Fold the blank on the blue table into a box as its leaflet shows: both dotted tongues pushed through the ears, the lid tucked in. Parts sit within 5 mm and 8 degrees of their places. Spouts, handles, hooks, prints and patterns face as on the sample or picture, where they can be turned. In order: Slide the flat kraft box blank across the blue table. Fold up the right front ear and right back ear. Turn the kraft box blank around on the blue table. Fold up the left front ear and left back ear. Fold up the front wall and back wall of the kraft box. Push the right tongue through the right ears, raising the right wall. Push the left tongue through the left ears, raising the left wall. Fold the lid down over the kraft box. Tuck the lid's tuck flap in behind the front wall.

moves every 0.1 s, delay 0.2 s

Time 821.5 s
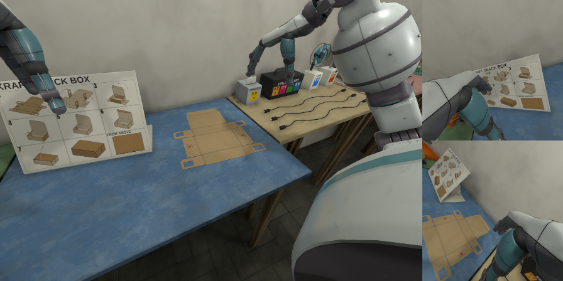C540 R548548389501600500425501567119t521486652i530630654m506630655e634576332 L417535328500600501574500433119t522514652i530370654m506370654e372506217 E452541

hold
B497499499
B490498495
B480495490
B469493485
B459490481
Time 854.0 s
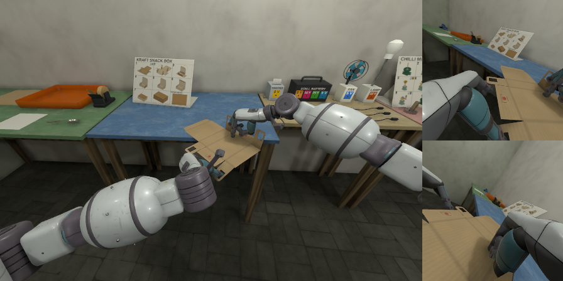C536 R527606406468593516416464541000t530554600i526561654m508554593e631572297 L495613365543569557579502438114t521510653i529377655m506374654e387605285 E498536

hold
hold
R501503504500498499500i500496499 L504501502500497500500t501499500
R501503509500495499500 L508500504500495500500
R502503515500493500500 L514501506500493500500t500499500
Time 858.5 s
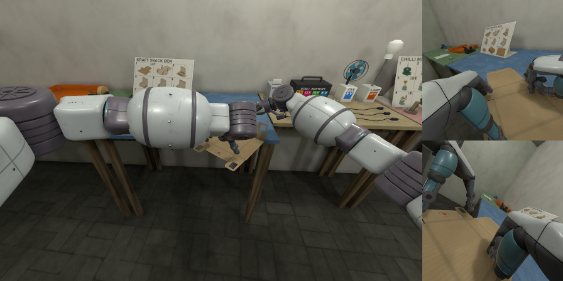C536 R528606418465593509410464523000t530554600i527551650m508554593e615572308 L512597384523591534576505435114t521510653i529377655m506374654e411539319 E498536

L513512532503516492500e489514496
L507517521503511494500e490515496
L503518510
R501491499 L501512502
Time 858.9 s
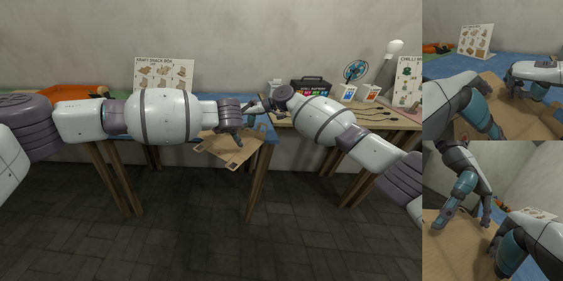C536 R529606418465593509410464523000t530554600i528551650m508554593e615572308 L519599398539587530559501419114t521510653i529377655m506374654e408542318 E498536

R501474498 L501509500m500499501
R504463499498501500500i499504502e507480501 L501508501499501499500
R509466499495503501500i498508504e508480501 L501507501m499499502
R516475500491506502500i498508504e509485498 Lm498499502
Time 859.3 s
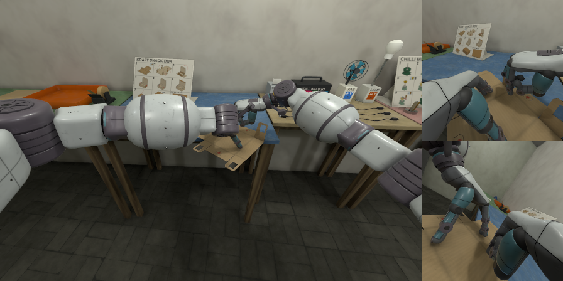C536 R529599417465593509410464523000t530554600i528550649m508554593e616570309 L519602399540586532557504418114t521510653i529377655m507374653e407545318 E498536

R523484501488509504500i499505502e510490496
R528490503486511504500
R530494503485512504500
R529499502485512504500
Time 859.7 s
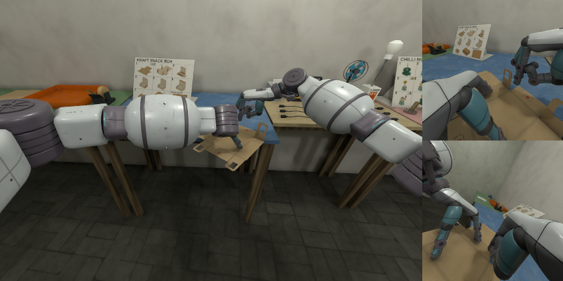C536 R536589417463593501414465537000t530554600i526559654m508554593e620564308 L519602399540586532557504418114t521510653i529377655m506375655e407545318 E498536

R530504501486513503500
R530508501487513502500
R530509501487512502500e514497490 Lm498498500
R527515496488509503500e514501489
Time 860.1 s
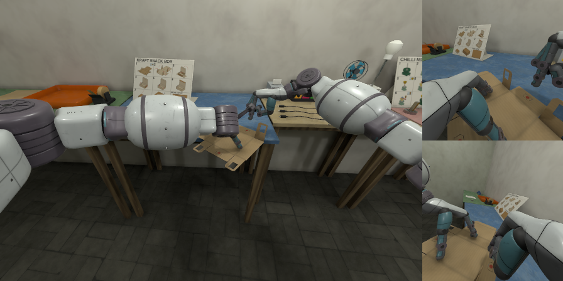C536 R548589416457590489424471558000t530554600i526559654m508554593e625562305 L519602399540586532557504418114t521510653i529377655m506374655e407545318 E498536

R524523491490505504500e513508487
R514527487493502504500e511513487
R503523487e509511488
R493517487499500501500e509508489 Lm498498501
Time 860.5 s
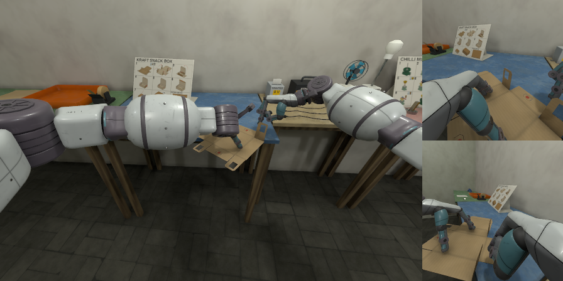C536 R558595413452585480432478570000t530554600i526559654m508554593e630563300 L519601399540586532557504418115t521510653i529377655m506374654e407545318 E498536

R489510487
R488505486
R487500485501500499500
R486502484505500496500
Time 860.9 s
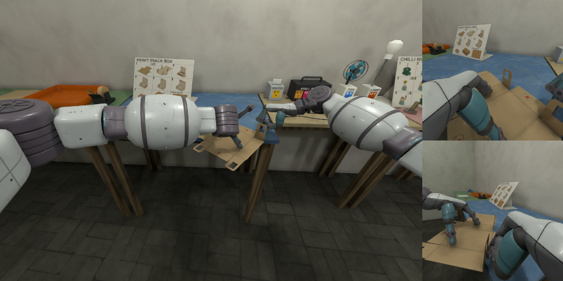C536 R556600407450584479433478571000t530554600i526559654m508554593e634567296 L519601399540586532557504418115t521510653i529377655m506374654e407545318 E498536

R487505485509500492500
R488510486512500490500
R489513488513500490500
R492512491509500493500 Lm498498501
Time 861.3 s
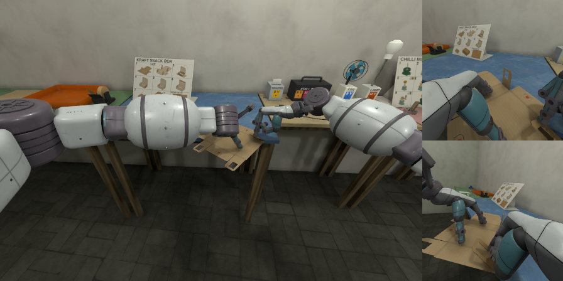C536 R551601401457589487431477569000t530554600i526559654m508554593e639566291 L519601399540586532557504418115t521510653i529377655m506374654e407545318 E498536

R497505497504500497500
hold
hold
hold
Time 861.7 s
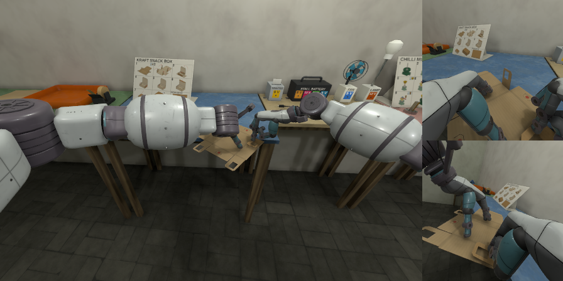C536 R548605398465594497429475566000t530554600i526559654m508554593e643565287 L519601399540586532557504418115t521510653i529377655m506374655e407545318 E498536

hold
R497492499502500498500e503491499
R494479495505500495500e506484498
R491469495507498495500e505483499
R489469498506496496500e499484506
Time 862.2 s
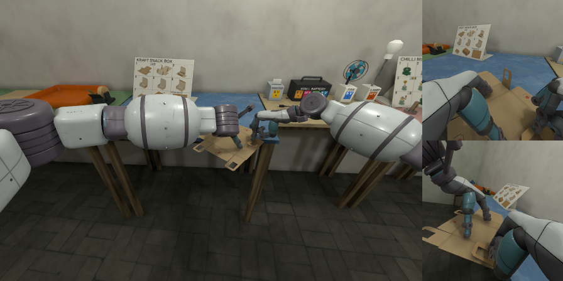C536 R548604397465594498429475566000t530554600i526559654m508554593e643564287 L519601399540586532557504418114t521510653i529377655m506374655e407545318 E498536

R485474505505495497500e492490512
R480481510505494498500e487496516
R475489514506493499500e482500520
R472495517507492499500
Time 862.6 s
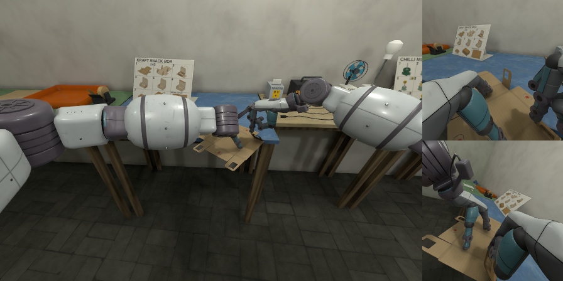C536 R544591397471596505425474560000t530554600i526559654m508554593e644558289 L519601399540586532557504418115t521510653i529377655m506374655e407545318 E498536

R470498519508492499500 Lm498498500
R471499519508492499500
R479499514506494500500
R490500507
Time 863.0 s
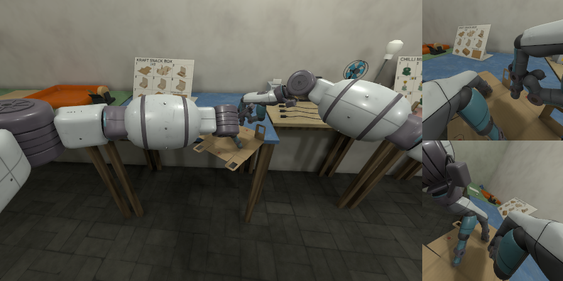C536 R533588403472595511418470549000t530554600i526559654m508554593e635559297 L519601399540586532557504418115t521510653i529377655m506374655e407545318 E498536

R499501502501500500500
hold
R501502501
R502514501500500501500
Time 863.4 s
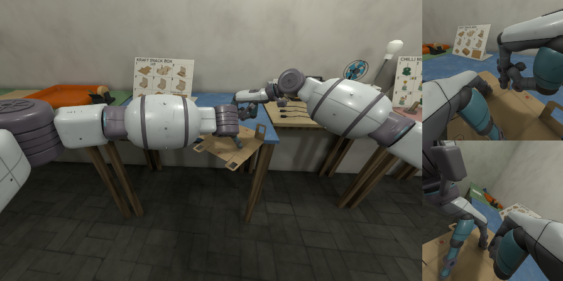C536 R527587407471595515416468543000t530554600i526559654m508554593e631561301 L519602399540586532557504418115t521510653i529377655m506374654e407545318 E498536

R505530501e504513493
R507541501501501502500e505518491
R507539502e504518491
R504533501501500502500e501517493 L501498499498500498500
